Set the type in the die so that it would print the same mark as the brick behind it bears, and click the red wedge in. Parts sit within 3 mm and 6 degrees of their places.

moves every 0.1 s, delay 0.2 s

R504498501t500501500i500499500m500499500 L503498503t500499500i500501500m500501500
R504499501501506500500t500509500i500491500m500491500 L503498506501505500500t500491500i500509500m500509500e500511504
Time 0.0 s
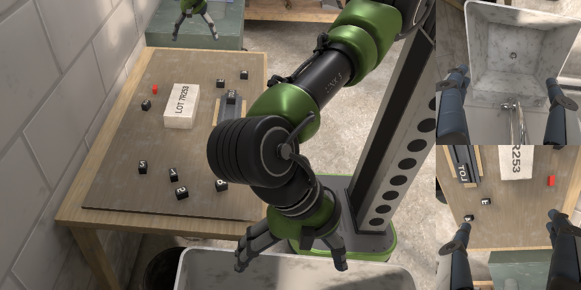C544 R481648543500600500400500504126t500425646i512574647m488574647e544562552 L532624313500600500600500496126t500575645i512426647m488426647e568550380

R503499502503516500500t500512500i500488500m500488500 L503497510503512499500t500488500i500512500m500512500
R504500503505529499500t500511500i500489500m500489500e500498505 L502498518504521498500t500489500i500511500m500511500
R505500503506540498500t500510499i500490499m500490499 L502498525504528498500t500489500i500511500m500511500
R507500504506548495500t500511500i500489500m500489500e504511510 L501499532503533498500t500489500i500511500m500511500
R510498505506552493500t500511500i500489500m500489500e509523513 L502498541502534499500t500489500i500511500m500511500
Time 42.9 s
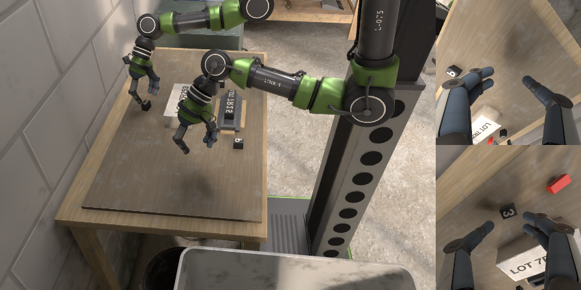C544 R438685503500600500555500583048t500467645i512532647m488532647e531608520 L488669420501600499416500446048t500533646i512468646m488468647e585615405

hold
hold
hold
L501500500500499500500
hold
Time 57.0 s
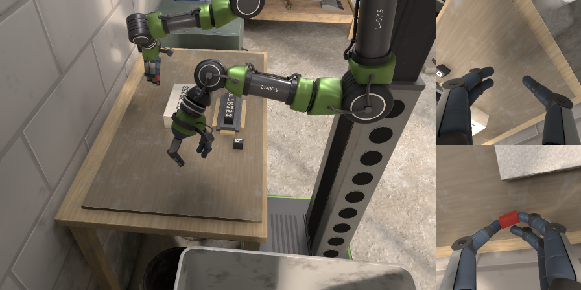C544 R445680526502600502487502401019t500481644i512523647m488510644e524604517 L486669412500600500421500439048t500533646i512468646m488467647e585615408

R557484454497472495500
R558489453497470495500
R559493453496467495500
R559497452496465495500
R559500453495463495500
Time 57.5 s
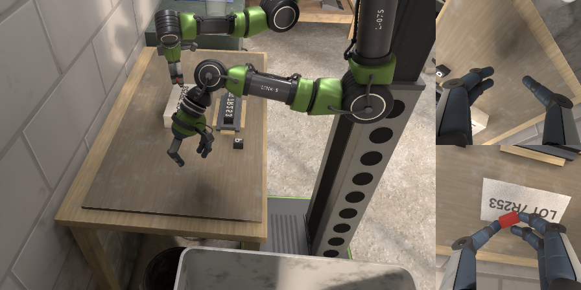C544 R469672508508600500525498403019t500481644i512523647m488510644e549614515 L486669412500600500421500439048t500533646i512468646m488467647e585615408

R558504453494463495500t500508498i500485495
R557508454493462495500
R556513455493462495500
R552521458493464496500
R545528463493469496500
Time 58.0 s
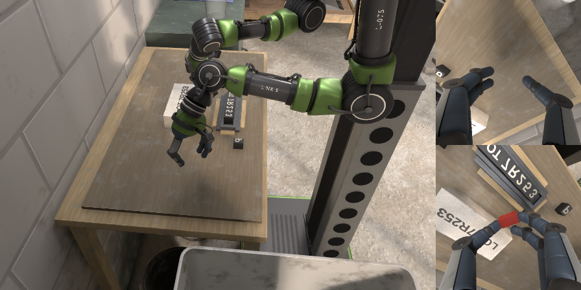C544 R494673488515599500571489431019t500480645i512523647m488510644e569617520 L486669412500600500421500439048t500533646i512468646m488467647e585615408

R532533475494479497500
R518533486496488498500
R507525495
R502515498
hold
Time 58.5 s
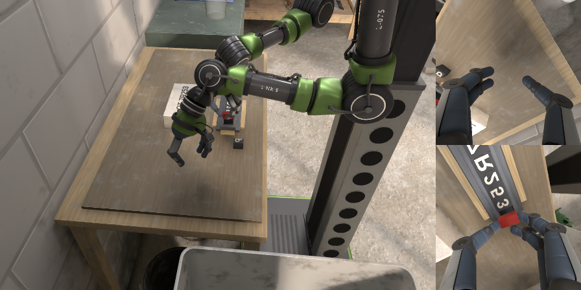C544 R509685476520598499590481461019t500480645i512523647m488510644e577617527 L486669412500600500421500439048t500533646i512468646m488468647e584615408

hold
hold
R501500501
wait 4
R502501502
R503502504
R503503505
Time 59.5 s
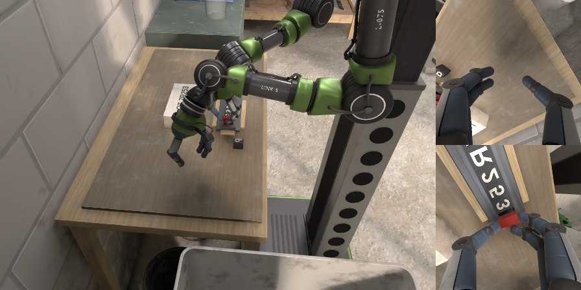C544 R509687476520598499590481462019t500480645i512523647m488510644e577617527 L486669412500600500421500439048t500533646i512468646m488467647e584615408

R502504504
R500504502500499502500
R499503501500499504500
R500502500500499507500
R503503500501500510500
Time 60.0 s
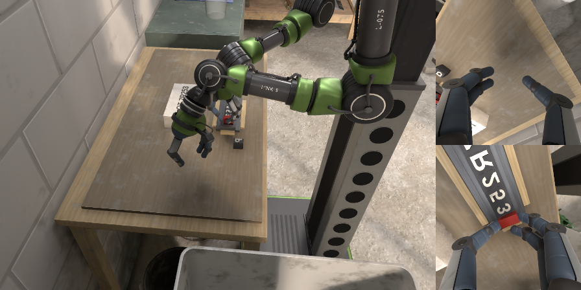C544 R509689477520598499591481462019t500480645i512523647m488510644e578617527 L486669412500600500421500439048t500533646i512468646m488468647e584615408

R504504499501500512500
R505505500501500511500
R504505500500500508500
R503504500
R502503500500500502500
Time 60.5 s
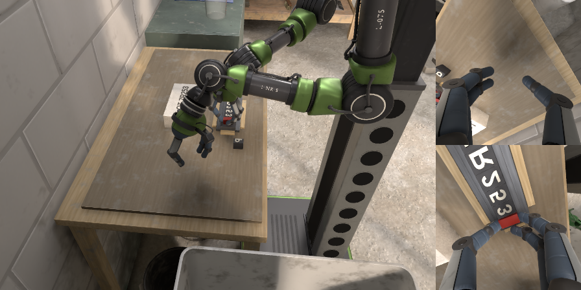C544 R510691477506600500593494463019t500481645i512523647m488510644e581616531 L486669412500600500421500439048t500533646i512468646m488467647e584615408

Ri500484495
hold
hold
R501501500t500505498i500490497
R500499500500500500500t500502499i500497499
Rt500499500i500501500m500501500
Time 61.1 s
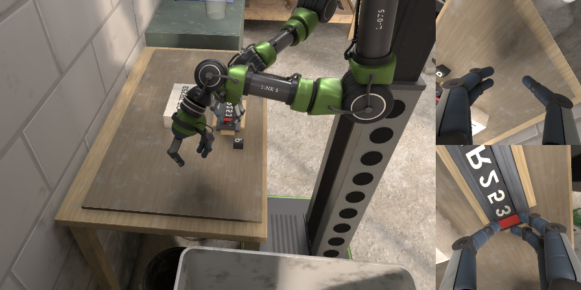C544 R510691477502600500593498463019t500480645i512523647m488510644e582616533 L486669412500600500421500439048t500533646i512468646m488467647e584615408

R500498500t500498500i500502500m500503500
R501494500500499501500t500497500i500503500m500504500
R503490500500498502500t500496500i500504500m500506501
R509487499t500493501i500505500m500512502
R515488497500498501500i500502499m500512502
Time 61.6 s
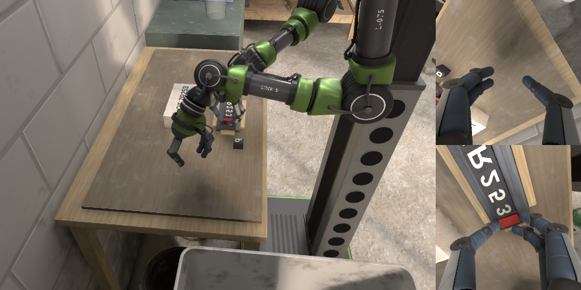C544 R510690477501600500593499463025t500477645i512526647m488513644e582616533 L486669412500600500421500439048t500533646i512468646m488468647e584615408

R521492497m500510502
R523497496i500499500m500506501
R518502497
R511505498
R505508500m500501501
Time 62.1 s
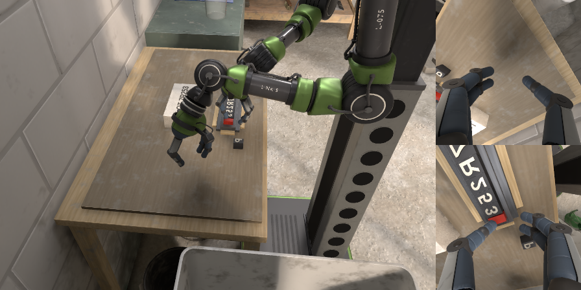C544 R517687476500600500594500465039t500471646i512528647m488526646e583615537 L486669412500600500421500439048t500533646i512468646m488468647e584615408

R502510500
R501512500m500501500
R501515500
R501516500
R502517500
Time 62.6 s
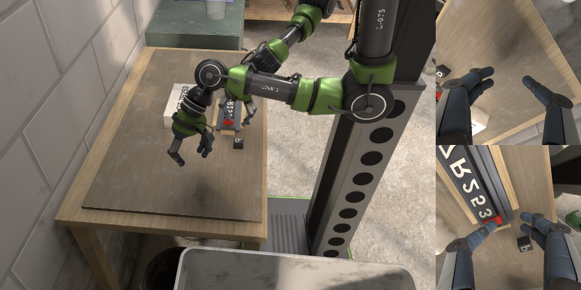C544 R518688476498600500594502465039t500472645i512528647m488528647e583615538 L486669412500600500421500439048t500533646i512468646m488467647e584615408

R502516500499500497500t500498502
R503516500t500497503
hold
Rt500496504
hold
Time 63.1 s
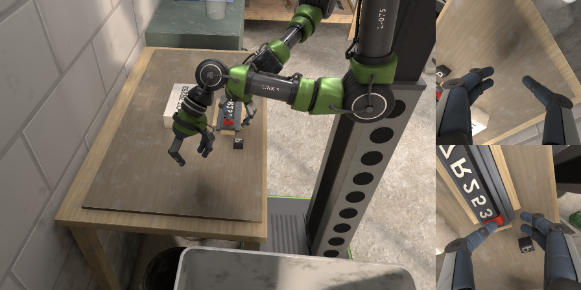C544 R518689476496600501593504464038t500473643i512528647m488528646e583615538 L486669413500600500421500439048t500533646i512468646m488467647e584615408

R502515500t500496504
R502510500t500495504
R502504500
R501499500
R499496501t500496503
R491496502
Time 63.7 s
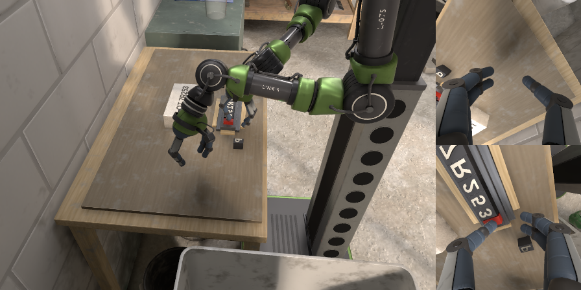C544 R518688475496600501593504464040t500471646i512528647m488528646e583615538 L486669412500600500421500439048t500533646i512468646m488467647e584615408

R482497504t500497501
R478501505t500500499
R480505504t500505497i500498499m500498500
R487509502
R494511501t500509498i500495500m500496500
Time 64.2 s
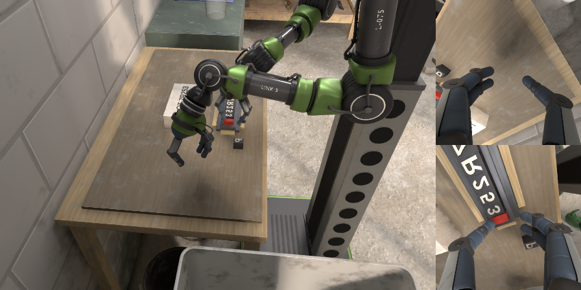C544 R513687476500600500594500465043t500468648i512528647m488528646e583615536 L486669412500600500421500439048t500533646i512468646m488467647e584615408

R499510501m500496500
R501507501i500496500m500496500
R501503500t500504500i500495500m500496500
Ri500500499m500496500
Rt500503499i500497499m500499499
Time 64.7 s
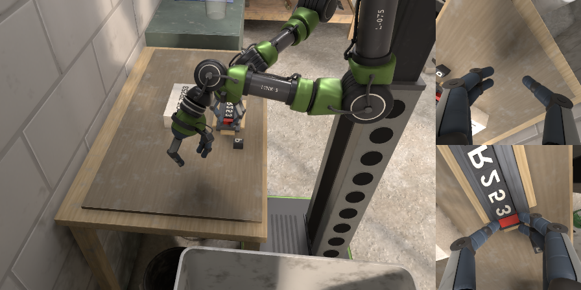C544 R510691477500600500594500465029t500477645i512524647m488523646e582616534 L486669412500600500421500439048t500533646i512468646m488467647e584615408

Rt500505498i500495499m500498499
Rt500508497i500493498m500496498
Rm500497499
Ri500492499m500497500
Rt500504499i500494499m500500501
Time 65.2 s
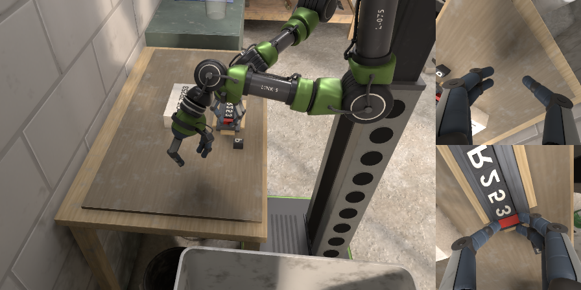C544 R510691477500600500594500465024t500480645i512523646m488519645e582616534 L486669412500600500421500439048t500533646i512468646m488467647e584615408

Rt500502500i500496500m500503501
Rt500503499i500496499m500502500
Rt500503499m500502500
Rt500504499m500499500
Ri500495499
hold
Rt500505499
Rt500506499i500494499m500499500
Rt500506498
Rt500507498i500493499m500498500
Ri500492498m500498499
R501499500t500508498i500491498m500498499
R501498500
R501497500
Rt500507498i500492498
Rt500508497i500491498
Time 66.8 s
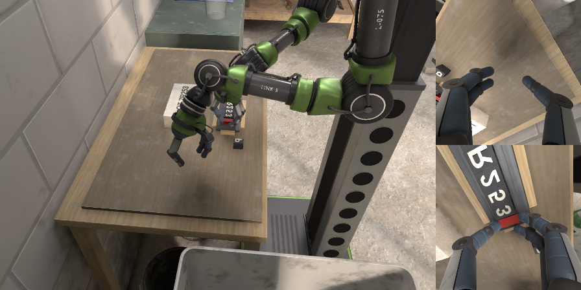C544 R510691477500600500594500465022t500480645i512523647m488516645e582616533 L486669412500600500421500439048t500533646i512468646m488467647e584615408

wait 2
Rt500504499i500495499
R501499500t500499500i500500499
Rt500498500i500502500m500502500
R501497500t500500499i500500499m500501500
R501486500t500499500i500501500m500502500
R502472501500499501500t500498500i500502500m500503500
R503452502t500487500i500511500m500513501
R507439506500500501500t500480500i500519500m500522502
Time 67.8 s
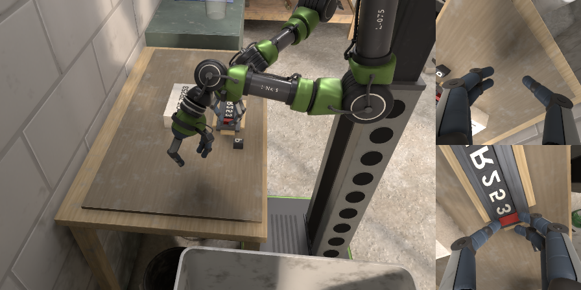C544 R510688477500600500594500465026t500478645i512525647m488517645e582616534 L486669412500600500421500439048t500533646i512468646m488468647e584615408

R514436512500501500500t500481500i500516500m500522502
R521445518500502499500i500509500
R524464520
R522482519501500499500
R515494513501499499500
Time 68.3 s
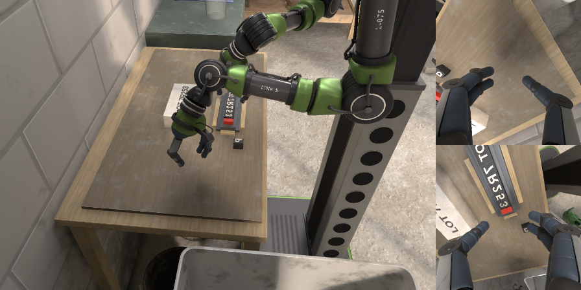C544 R514665481499600499593501464067t500457645i512542647m488541647e587614539 L486669412500600500421500439048t500533646i512468646m488467647e584615408

hold
hold
hold
hold
hold
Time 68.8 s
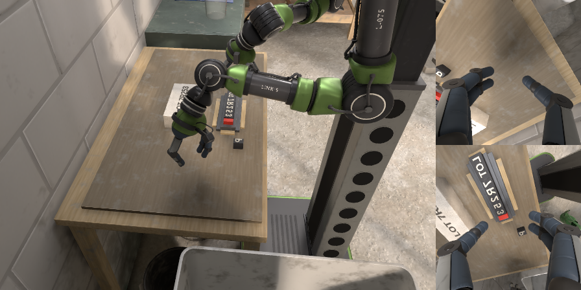C544 R519662485500600500594500465069t500456645i512542647m488542647e591612545 L486669412500600500421500439048t500533646i512468646m488467647e584615408

R501500500
hold
hold
hold
hold
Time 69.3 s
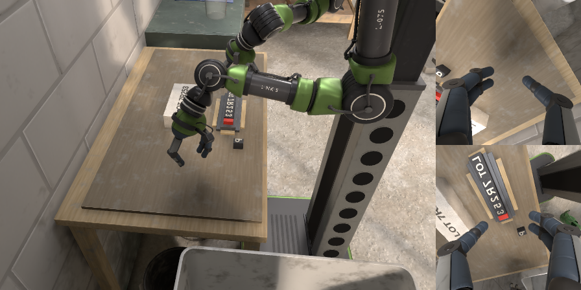C544 R519662485500600500594500465069t500456645i512542647m488542647e591612545 L486669412500600500421500439048t500533646i512468646m488467647e584615408

hold
hold
hold
hold
hold
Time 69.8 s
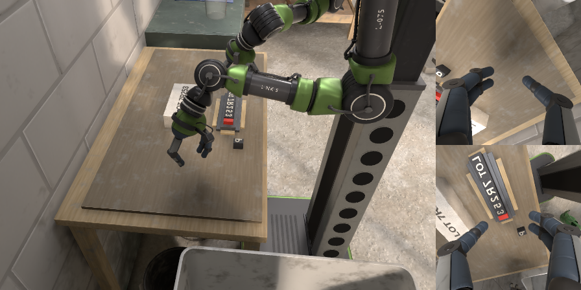C544 R519662485500600500594500465069t500456645i512542647m488542647e591612545 L486669412500600500421500439048t500533646i512468646m488467647e584615408

done
